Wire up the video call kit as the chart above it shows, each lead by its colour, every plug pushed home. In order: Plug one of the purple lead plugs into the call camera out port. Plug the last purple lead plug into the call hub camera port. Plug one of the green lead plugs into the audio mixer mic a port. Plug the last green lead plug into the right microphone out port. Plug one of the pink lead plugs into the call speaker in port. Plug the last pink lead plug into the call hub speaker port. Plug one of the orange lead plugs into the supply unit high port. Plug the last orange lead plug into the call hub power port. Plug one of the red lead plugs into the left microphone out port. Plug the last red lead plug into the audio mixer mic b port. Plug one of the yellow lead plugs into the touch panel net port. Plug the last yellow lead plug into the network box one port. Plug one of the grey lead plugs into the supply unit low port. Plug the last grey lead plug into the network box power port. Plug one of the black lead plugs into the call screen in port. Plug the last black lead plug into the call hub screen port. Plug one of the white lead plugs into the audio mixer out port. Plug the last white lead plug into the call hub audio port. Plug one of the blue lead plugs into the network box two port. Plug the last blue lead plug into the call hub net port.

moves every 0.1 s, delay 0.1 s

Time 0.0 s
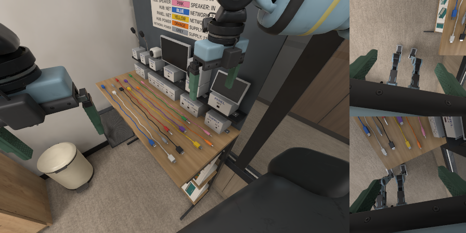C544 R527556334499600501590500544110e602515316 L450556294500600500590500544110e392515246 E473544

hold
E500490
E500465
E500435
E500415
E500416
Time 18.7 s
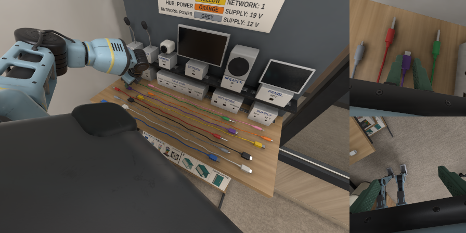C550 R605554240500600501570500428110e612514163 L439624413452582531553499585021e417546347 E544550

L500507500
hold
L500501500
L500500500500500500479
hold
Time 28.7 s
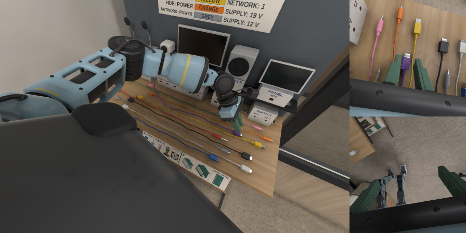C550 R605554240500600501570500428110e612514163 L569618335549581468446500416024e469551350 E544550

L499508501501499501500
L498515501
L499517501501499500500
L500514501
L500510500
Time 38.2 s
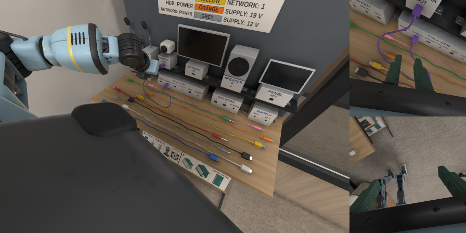C550 R605554240500600501570500428110e612514163 L477590393514580558597501475024e397542337 E544550

L476493523500481500500
L476498523500481500500
L477504522500481500500e508496507
L477508522500481501500e510496508
L477512523500481500500e511497508
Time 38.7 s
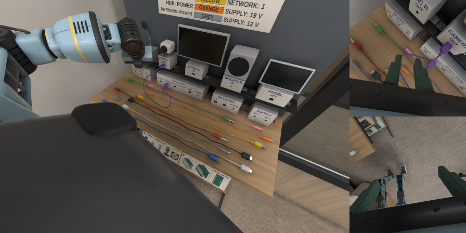C550 R605554240501600501570500428110e612514164 L465589405493580559599501511024e401541339 E544550

L476516522500480500500e510498509
L476518522500480500500
L476520522500481500500
L477523522500482500500
L477524522500481500500
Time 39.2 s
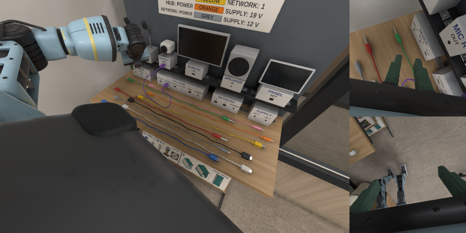C550 R605554240500600501570500428110e612514163 L452598417473581552589501546024e408541343 E544550

L477524522500481500500
L477524522500481499500
L478526521500482499500
L480526520500484500500
L487523514500489500500e525509508
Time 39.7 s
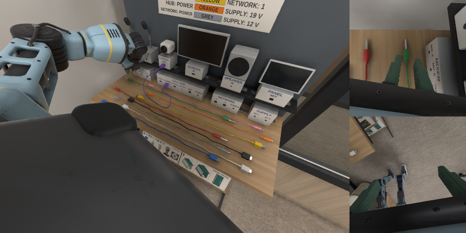C550 R605554240501600501570500428110e612514163 L440612429457581539568501573024e422545349 E544550

L494517507500494500500e517506505
L498509502e508501502
Le501501500
hold
hold
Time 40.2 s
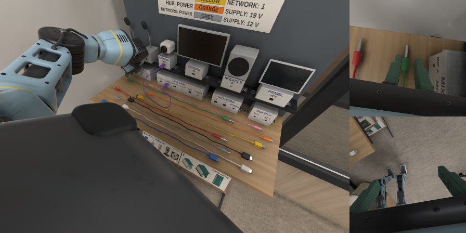C550 R605554240501600501570500428110e612514163 L437618432454581535562501579024e427547350 E544550

L500508499500500499495
L501516499501500498500
L500518499
L500515499
L500511500
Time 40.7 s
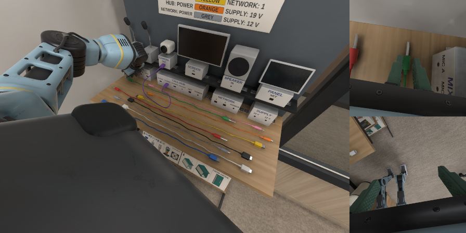C550 R605554240500600501570500428110e612514163 L437624432455582536562499579019e427549350 E544550

L501507500
L501503500
hold
hold
L500500500500500500481
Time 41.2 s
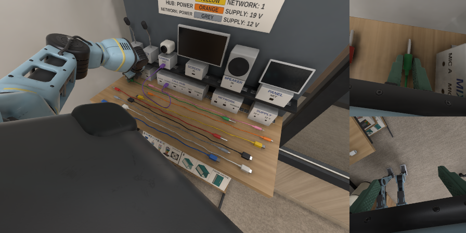C550 R605554240500600501570500428110e612514163 L438626432455582536562499579019e428550351 E544550

hold
hold
hold
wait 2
L499490500500501500500
L498479498500502500500
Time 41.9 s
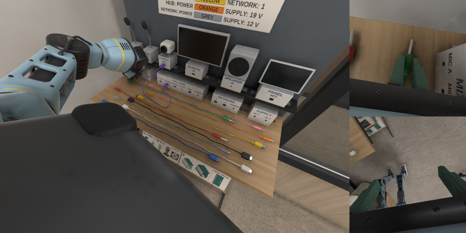C550 R605554240500600501570500428110e612514163 L437625432455582536562499578014e427549350 E544550

L492466493500507500500
L485460488500513500500
L481460485500516500500
L481465485499518500500
L484470488499518500500
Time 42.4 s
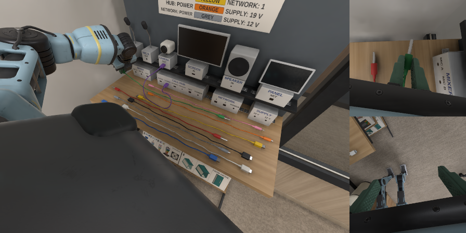C550 R605554240500600501570500428110e612514163 L430606426465582546579499562014e404543341 E544550

L488474490500518500500
L492477493500518500500
L494481494500518500500
L497484496500518500500
L500487498500519500500
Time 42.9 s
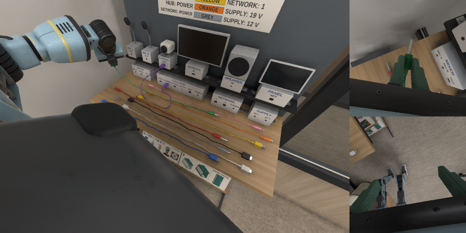C550 R605554240500600501570500428110e612514163 L426593422484582555596499528014e390544330 E544550

L502490499500519500500
L502494499500518500500e491506489
L503497500500518500500e494506492
L504499501500518500500
L505502502500518500500
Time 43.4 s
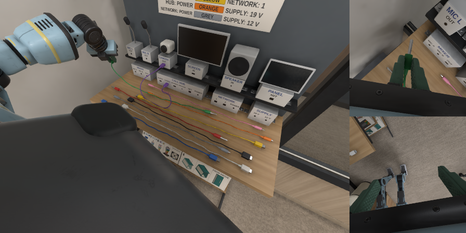C550 R605554240501600501570500428110e612514163 L428591422503582558600500495014e385546325 E544550

L505508502499518500500
L507517504499519500500
L508529505499519500500
L510540507499519500500
L511547508499518500500
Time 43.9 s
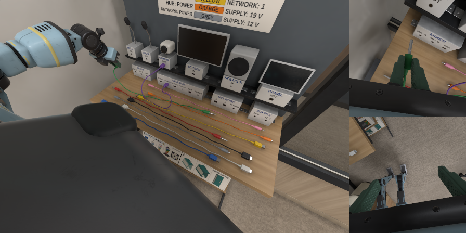C550 R605554240500600501570500428110e612514163 L432605425522583552592500461014e387546327 E544550

L512547511499516500500
L512542513499513500500
L510529513500508500500
L507516511
L504506506
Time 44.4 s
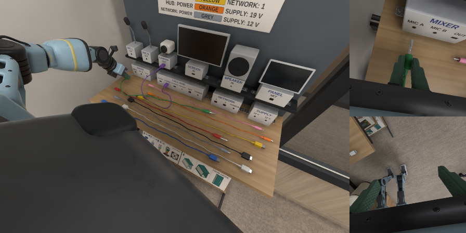C550 R605554240500600501570500428110e612514163 L437621430530583547585499447014e398546337 E544550

hold
hold
hold
L503498504501500500500
L505497508
L505498509
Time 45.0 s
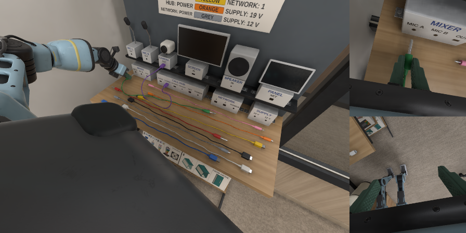C550 R605554240500600501570500428110e612514163 L438621432530583548585500447014e400546339 E544550

L504499508
L505500509
L507500510
L505500507
hold
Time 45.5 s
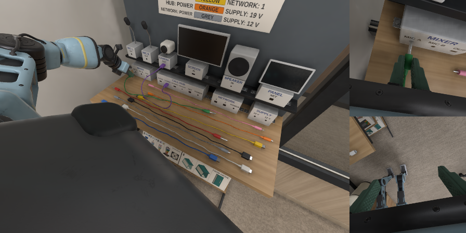C550 R605554240500600501570500428110e612514163 L441621437530583548585500447014e406546342 E544550

hold
L502500503
L505500507
L506500509
L507500510501500500500
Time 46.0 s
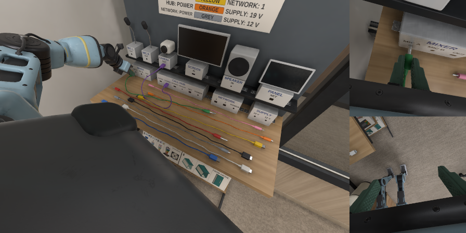C550 R605554240501600501570500428110e612514164 L442621439530583548585500447014e409547344 E544550

L506500509
L508501511502500499500
L509501513503499498500
L508501511
L507500509503500499500
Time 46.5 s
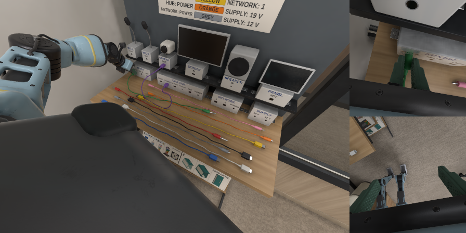C549 R605554240501600501570500428110e612514164 L444621442530582548585500447014e413548346 E544550

hold
hold
hold
L503500503501500499500
L500500498500500500500e496493498
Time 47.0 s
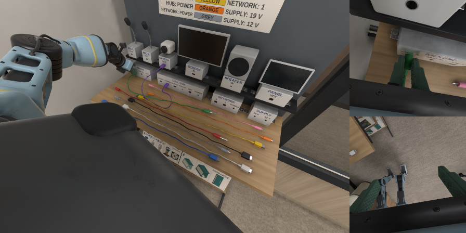C549 R605554240501600501570500428110e612514164 L444621442530582548585501447014e412548346 E544550

L500500497e497494500
Le498499499
hold
hold
L500500498499501500510
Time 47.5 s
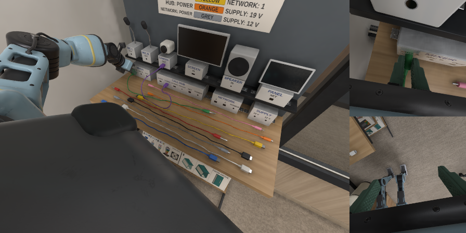C550 R605554240500600501570500428110e612514163 L443621441529582549585501447014e411547345 E544550

L500500498499501500507
L500499498
hold
L499499499
L497493495
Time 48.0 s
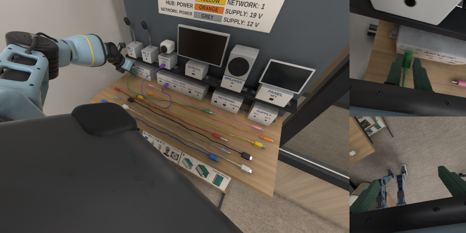C550 R605554240500600501570500428110e612514163 L443620440530583548585501447021e411547345 E544550

L496485489501500500500
L500474478501503500500
L507467469501507500500
L516464466500511500500
L524465466500513500500
